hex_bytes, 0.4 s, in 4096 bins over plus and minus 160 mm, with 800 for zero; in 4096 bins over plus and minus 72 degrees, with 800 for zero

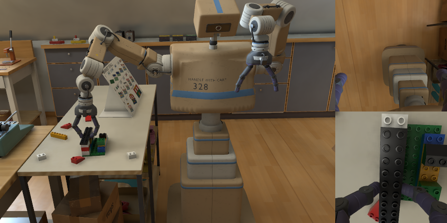R -371 594 1214, -10 100 -1, 99 10 10, 24, tips 0 -22 146, 0 19 145. L 331 373 1132, 0 100 0, -100 0 3, 126, tips 0 75 146, 0 -74 147. Base. Camera 666, -1 38 93, 100 3 0

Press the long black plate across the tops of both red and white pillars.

8037F77F47497FD801C0780066E8AA800A1090B803804801800800800000800800800800800800800800800
